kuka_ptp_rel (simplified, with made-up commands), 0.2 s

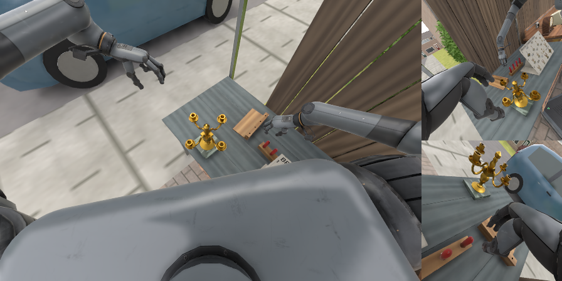R joints -9 84 -29 106 113 -33 -68, 380 -398 172, -1 0 -100, 55 84 -1, 36, tips 17 20 123, 26 73 125, 6 73 124, -13 40 67. L joints 74 63 -69 85 141 -72 -59, 554 128 446, -26 -19 -95, 0 98 -20, 67, tips 17 -5 124, 27 -88 125, 6 -88 125, -13 -41 67. Torso joints 843. Base. Head -11 66. Camera 109 -12 835, 40 -8 -91, -19 -98 0

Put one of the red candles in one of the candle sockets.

R: PTP_REL {A1 -7.68, A2 -0.10, A3 4.38, A4 -1.22, A5 5.50, A6 -0.92, A7 -10.97}
R: GRIP(36.2)
L: PTP_REL {A1 -0.03, A2 -0.04, A3 0.01, A4 -0.14, A5 0.02, A6 -0.08, A7 -0.09}
L: GRIP(67.4)
